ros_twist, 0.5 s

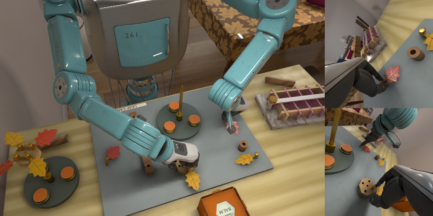R 603 -7 70, 1 1 -100, 20 98 1, 20, tips 15 23 124, 15 72 125, 6 43 74. L 464 212 46, -28 -11 -95, 16 -98 7, 0, tips 15 -34 124, 17 -55 125, 6 -43 71. Base. Camera 874 -144 715, -60 17 -78, 29 96 -1

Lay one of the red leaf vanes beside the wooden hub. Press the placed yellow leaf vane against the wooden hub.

right_twist: {linear: {x: -0.001, y: -0.002, z: -0.031}, angular: {x: -0.01, y: 0.01, z: 0.00}}
right_gripper: {position: 0.020}
right_thumb: {thumb_x: 0.000, thumb_y: 0.000, thumb_z: 0.000}
right_index: {index_x: 0.000, index_y: 0.000, index_z: 0.000}
right_middle: {middle_x: 0.000, middle_y: 0.000, middle_z: 0.000}
left_twist: {linear: {x: 0.004, y: -0.006, z: 0.057}, angular: {x: 0.02, y: -0.05, z: -0.31}}
left_gripper: {position: 0.001}
left_thumb: {thumb_x: 0.000, thumb_y: 0.000, thumb_z: 0.000}
left_index: {index_x: -0.001, index_y: 0.003, index_z: -0.001}
left_middle: {middle_x: 0.000, middle_y: 0.000, middle_z: -0.008}
cmd_vel: {linear: {x: 0.000, y: 0.000}, angular: {z: 0.000}}
